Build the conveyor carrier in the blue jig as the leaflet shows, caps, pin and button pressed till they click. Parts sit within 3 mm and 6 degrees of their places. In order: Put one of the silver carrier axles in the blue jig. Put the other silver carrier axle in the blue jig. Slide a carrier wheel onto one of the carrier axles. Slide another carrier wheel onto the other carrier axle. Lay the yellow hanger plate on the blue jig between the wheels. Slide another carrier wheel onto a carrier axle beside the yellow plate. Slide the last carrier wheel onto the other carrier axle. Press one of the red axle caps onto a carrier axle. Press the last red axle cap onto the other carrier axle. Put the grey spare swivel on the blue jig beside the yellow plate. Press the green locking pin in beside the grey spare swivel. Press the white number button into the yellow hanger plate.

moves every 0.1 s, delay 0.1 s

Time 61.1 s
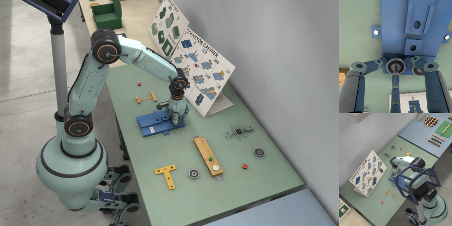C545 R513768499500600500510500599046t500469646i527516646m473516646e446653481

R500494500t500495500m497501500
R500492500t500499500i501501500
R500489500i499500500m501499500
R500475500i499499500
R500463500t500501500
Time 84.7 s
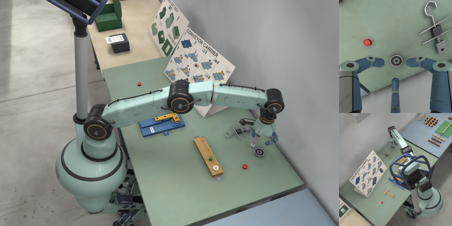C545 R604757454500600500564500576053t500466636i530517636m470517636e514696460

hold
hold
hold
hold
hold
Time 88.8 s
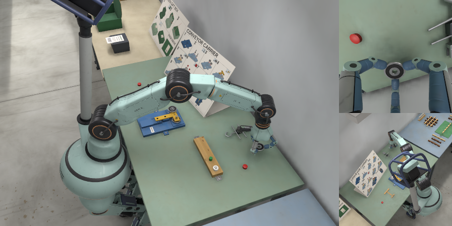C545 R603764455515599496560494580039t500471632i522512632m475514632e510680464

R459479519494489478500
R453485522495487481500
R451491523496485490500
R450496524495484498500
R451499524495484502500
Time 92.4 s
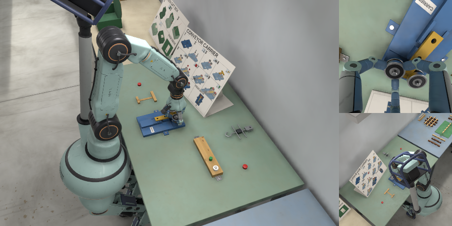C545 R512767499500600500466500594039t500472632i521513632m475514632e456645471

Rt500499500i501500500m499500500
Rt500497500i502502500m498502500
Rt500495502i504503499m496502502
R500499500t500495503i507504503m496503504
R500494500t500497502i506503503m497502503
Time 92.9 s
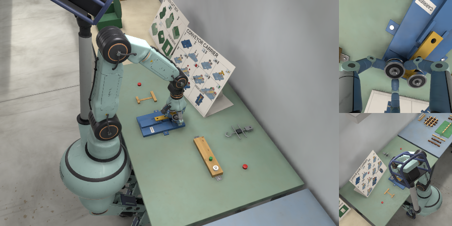C545 R512767499500600500466500594047t500467634i525515632m472516634e455645471

R498487502t500499500i504501502m500501500
R492480510503500496500t500501500
R485477520507500491500
R477481530513500489500
R473487536517499489500
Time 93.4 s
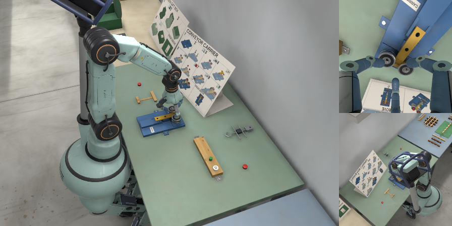C545 R507758506509599507466496594051t500466635i530517635m471517635e446643466

R471492540517499493500
R470494543517499498500
R470496544515499501500
R469497545513498503500
R469497546511498505500
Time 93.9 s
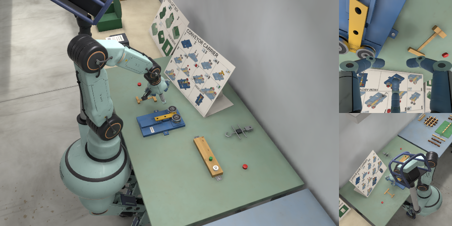C545 R492754529517592535464472589051t500466635i530517635m471517635e437643455

R470497545509498507500
R469498546506498508500
R469500546503498509500
R470504546497497510500
R471509545491497510500
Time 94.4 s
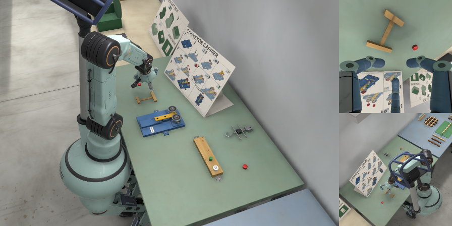C545 R475753553504590544466460585051t500466635i530517635m471517635e447643460

R474516541483498507500
R478522536477499503500
R483528528476500498500
R487532521478500496500
R492528512486500497500
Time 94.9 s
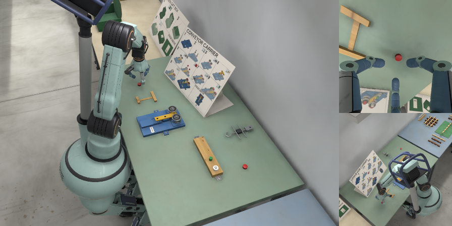C545 R462764571498600509466491594051t500466635i530517635m471517635e456650492

R497520504
R500510499499500500500
hold
R500500501
hold
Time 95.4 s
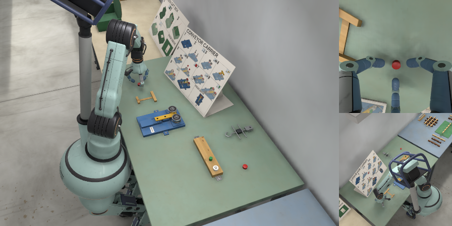C545 R461772573500600499466500594051t500466635i530517635m471517635e457655505

hold
hold
R499503499t500512498i489494498m510494498
R498506499
R499507499
R500507500m504497499
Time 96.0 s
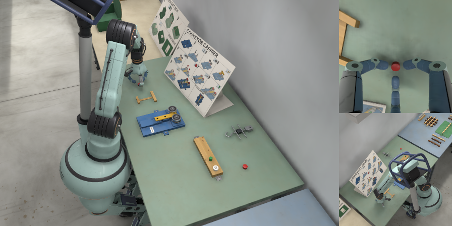C545 R461773573500600500466500594032t500477634i521512633m479513633e457656506

R500506500t500501499
R500504500
hold
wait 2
Rt500504500i495497500m505498500
hold
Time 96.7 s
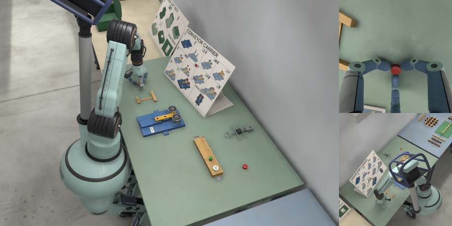C545 R461775572500600500466500594027t500479632i519511633m481511633e457656507

Rt500504500m505498500
Rt500503501i495497500m505497500
Rt500504500i499500499m500500499
Rt500503498i494497496m506496496
R500501500t500507494i488493490m512493490
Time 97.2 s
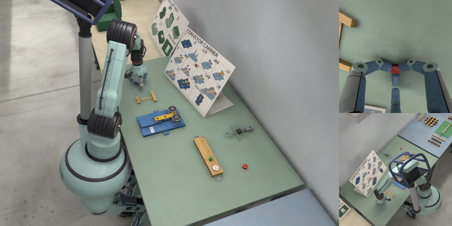C545 R461775572500600500466500594017t500484633i514508633m485509633e457656507

Rt500510491i483490486m517490486
Rt500510493i485491488m516491488
hold
hold
Rt500510493
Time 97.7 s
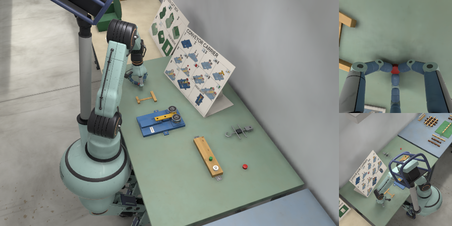C545 R461775572500600500466500594015t500484632i513507632m487507632e457656507

R500497500
R500490499
R503479496505499501500
R507469491513497503500
R512466483520495504500
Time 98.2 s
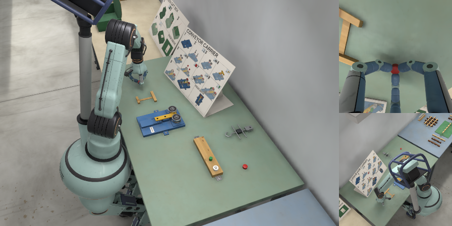C545 R461769572498600505465495594015t500484632i513507632m487507632e457654503

R516467476524494503500
R521473470523494498500
R525480466520494491500
R528488462514493487500
R530495459506491485500
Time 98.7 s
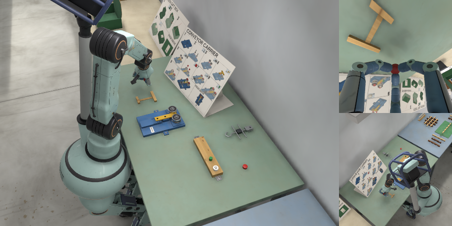C545 R472754558500590544453462580015t500484632i513507632m487507632e452644469

R532500458499491485500
R533503458495491486500
R533504458490491489500
R533503459486491492500
R532503462481491497500
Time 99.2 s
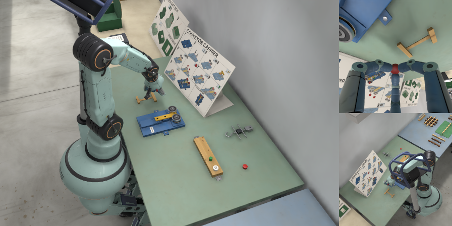C545 R490754535514591540433479571015t500484632i513507632m487507632e441643457

R530504466477492502500
R529505467475494506500
R529507468477495509500
R523509475483496509500
R513511485491498505500
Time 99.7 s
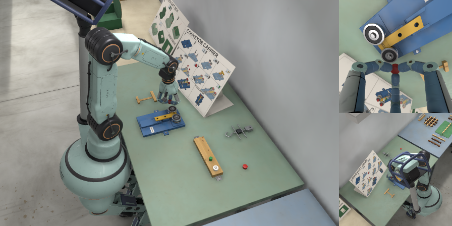C545 R505757516503600506424498565015t500484632i513507632m487508632e448644466

R505509493496499501500t500511492i485493489m515492489
R501505498
hold
hold
hold
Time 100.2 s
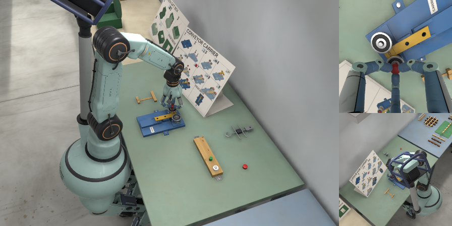C545 R507760513500600500423500564015t500484632i513507632m487508632e454645471

R500502500
R500504500
R500505500
R500504500
R500504500
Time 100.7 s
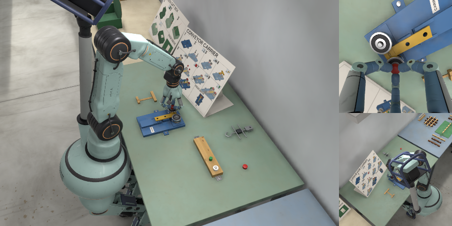C545 R507762513500600500424500564015t500484632i513507632m487508632e455645471

R500504500
R500505500
R500506500
R500505500
R500507500
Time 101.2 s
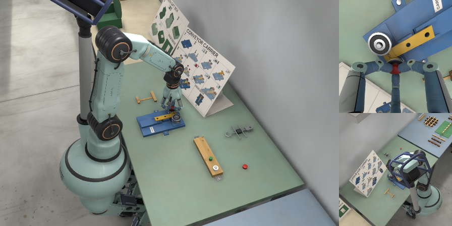C545 R507764513500600500424500564015t500484631i513508632m487508632e456645472

hold
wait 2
R500503500
R500500500
R500498500
R500497500
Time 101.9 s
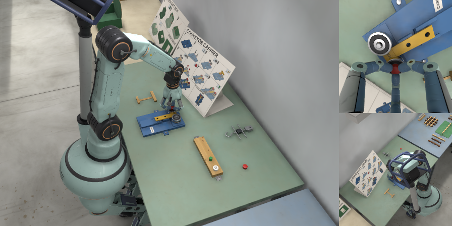C545 R507764514500600500424500564015t500484631i513508632m487508632e456645472

R500496500
hold
hold
hold
R500501500t500505496i492496495m508495494
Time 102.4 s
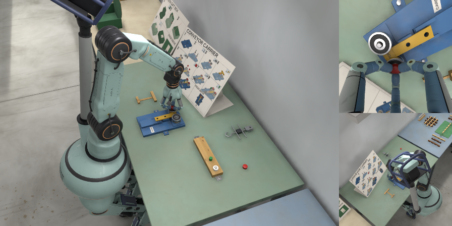C545 R507763514500600500424500564015t500484631i513507632m487508632e455645472

R500502500t500500499i499500500m501500500
Rt500498500i502501500m498501500
Rt500496500i504502500m496502500
Rt500489501i510506500m490506500
R500500500t500491501m490505500
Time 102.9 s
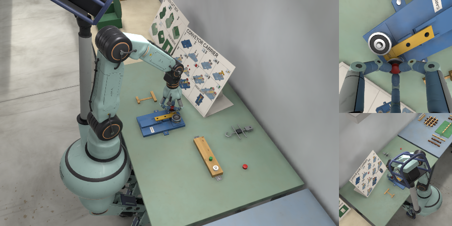C545 R507764514500600500424500564020t500481631i516509632m484509632e455645472

R500494500m493504500
R502488498500500499500
R510484489503500496500
R519484479506500491500
R525486471509500484500m500499500
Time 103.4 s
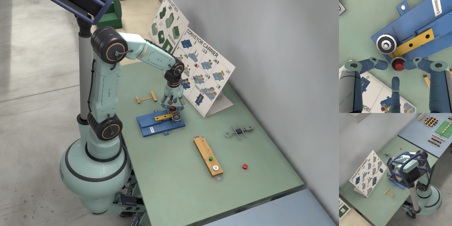C545 R511758510505600504423501564038t500473632i524514632m476514632e452644470

R527489469509500478500
R529491467505501477500i499500500
R532492465500501479500
R536495463496502484500
R538497461493502489500
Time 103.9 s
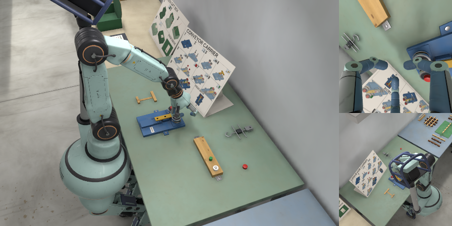C545 R528753493540591513428522566038t500473632i523514632m476513632e438643465

R538499461492502494500t500500501
R538500462492502496500
R538501461492503497500
R538501460492503498500
R539501460492502499500
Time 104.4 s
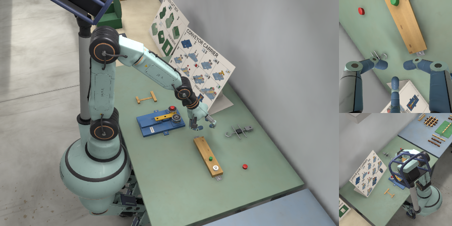C545 R549752472548588499433537564038t500473633i523514632m476513632e449644469

R538502461493502499500
R539502461493502500500
R538503462494502502500
R539507462496502508500
R538512463498502515500
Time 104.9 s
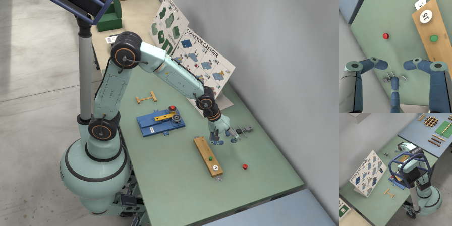C545 R569753452545588488434542562038t500473633i523514632m476513632e468649468

R536517465501501521500
R531521470506500523500
R525527476509500522500
R519532483510500519500
R510527491506500512500
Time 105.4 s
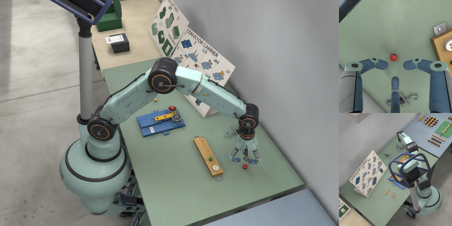C545 R585765436507600496424508564038t500473633i523514632m476513632e499668458

R503518497502500504500
R500509500
hold
R500500500500500500500
hold
hold
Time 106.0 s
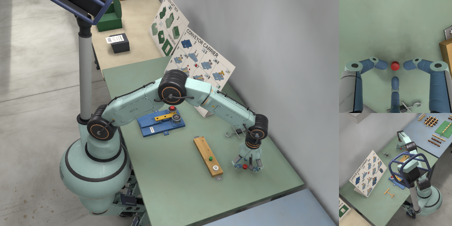C545 R587771434500600500423500564038t500473633i523514632m476513632e508678454

R501505500t500505500i496498501m504498501
R502510501
R501510501i496497500m504498500
R500506500t500501498i498498498m503499498
R500503500t500505497i493495495m508496495
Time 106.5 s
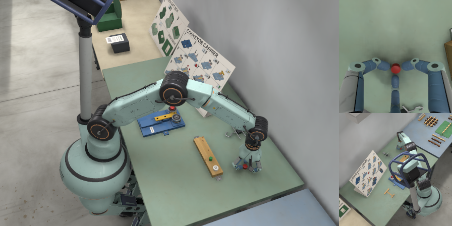C545 R587775435500600500423500564029t500478633i519511633m480511633e509680454

Rt500500499i497499499m503499499
Rt500503499i494497498m506497498
Rt500498502i503502503m497502503
hold
Rt500503501i498499502m502499502
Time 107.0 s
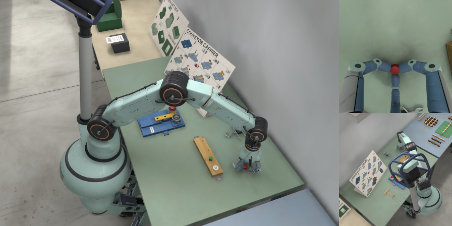C545 R587775435500600500423500564021t500480632i515509631m484509631e509680454

Rt500505501i497498501m503498501
Rt500505500i496497500m504497500
Rt500499500i498499500m502499500
Rt500503497i494497496m506496496
Rt500509494i488493491m512493491
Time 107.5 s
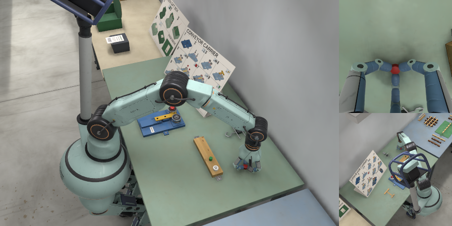C545 R587775435500600500423500564018t500482633i514508633m485509633e509680454

Rt500513492i484491487m516491487
hold
hold
Ri486491489
hold
hold
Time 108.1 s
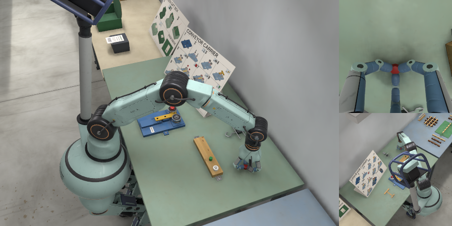C545 R587775435500600500423500564015t500484632i513508632m487508632e509680454

R500497500
R500491500
R497481503498500496500
R491470507494500489500
R484465513491500482500
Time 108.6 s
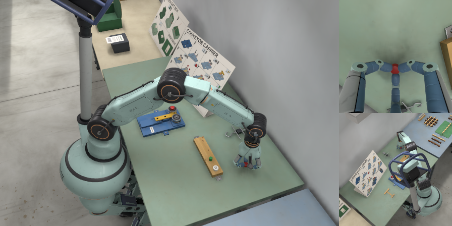C545 R587770435505600498423505564015t500484632i513507632m487508632e507677455

R477468519490500478500
R471474524492500477500
R467479529496499478500
R463484532500499483500
R460491534503499491500
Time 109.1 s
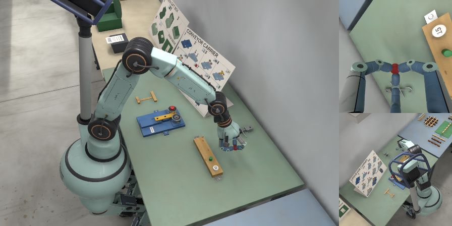C545 R573754447544589486433543561015t500484632i513507632m487508632e477653466

R461496534504499497500
R461499534505499500500
R461500534506498502500
R460500535506498502500
R461500535506498503500t500512492m514490488
